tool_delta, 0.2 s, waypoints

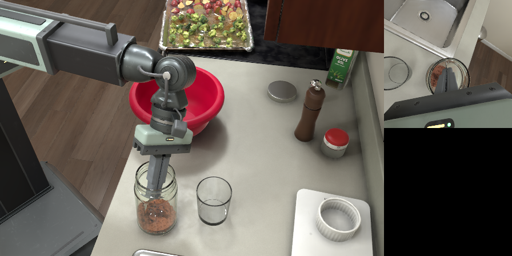R -83 694 484, -20 87 -46, -83 -40 -39, 1. Camera 821, 0 72 69, 100 0 0

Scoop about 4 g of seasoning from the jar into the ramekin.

R508500485494512497499
